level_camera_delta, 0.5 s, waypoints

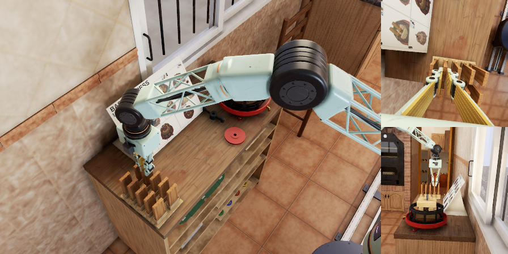R -175 1044 640, 0 100 0, 78 0 -63, 11. Camera 2051, -1 78 63, 100 1 0

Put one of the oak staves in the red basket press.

R519415523500491500489
